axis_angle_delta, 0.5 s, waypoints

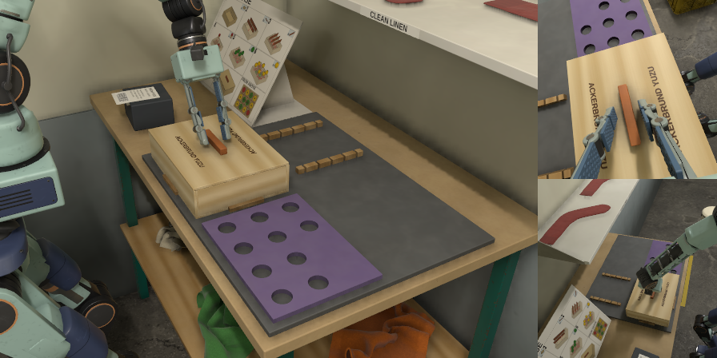R 442 6 115, 0 -47 -88, -100 0 -1, 40. Base. Camera 27 -1028 700, 40 74 -54, 88 -47 0

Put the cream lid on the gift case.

position: -4.2 0.1 8.2; rotation: 1.00 0.01 -0.03 10.2
base: 0.0 0.1 0.0
